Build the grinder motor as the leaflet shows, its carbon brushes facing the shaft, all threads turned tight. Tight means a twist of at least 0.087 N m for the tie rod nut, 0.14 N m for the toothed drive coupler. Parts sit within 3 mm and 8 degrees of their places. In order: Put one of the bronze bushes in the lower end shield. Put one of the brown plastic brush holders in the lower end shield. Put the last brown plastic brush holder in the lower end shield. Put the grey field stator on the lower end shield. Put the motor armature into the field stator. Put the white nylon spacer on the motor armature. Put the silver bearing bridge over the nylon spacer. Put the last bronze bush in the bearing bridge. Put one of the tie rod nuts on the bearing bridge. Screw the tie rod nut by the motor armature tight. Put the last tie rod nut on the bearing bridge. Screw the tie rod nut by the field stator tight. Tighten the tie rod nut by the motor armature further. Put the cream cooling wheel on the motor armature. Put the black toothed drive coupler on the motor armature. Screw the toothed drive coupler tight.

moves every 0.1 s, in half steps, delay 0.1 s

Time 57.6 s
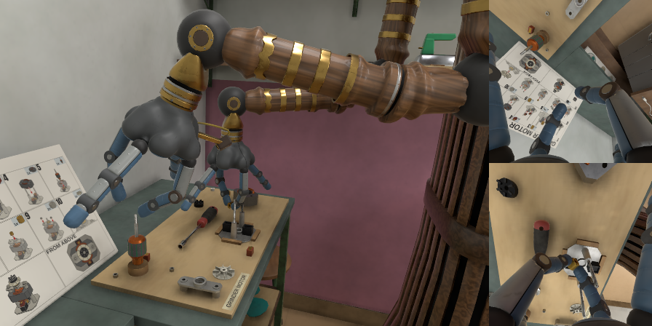C516 R494589484500600500563500423012t500490679i646500657m500522679r354500657e597503493 L456553385458591502587541473028t500524679i646500658m500476679r354500658e590502378

R500442504
R500452504
R500462502
R500472500
R502482500
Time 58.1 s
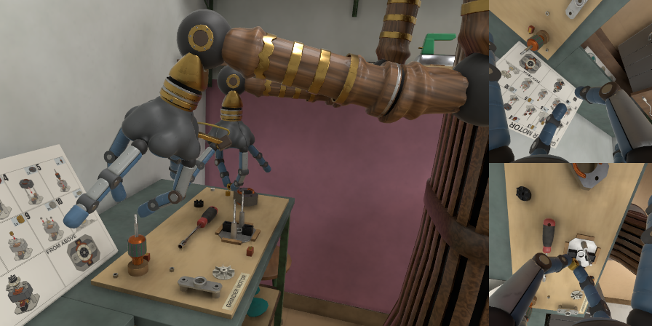C516 R493577484500600500563500423012t500490679i646500657m500522679r354500657e597503493 L456553385458591502587541473028t500524679i646500658m500476679r354500658e590502378

R502492500
hold
hold
R504496504500516500500
R506492506500530500500
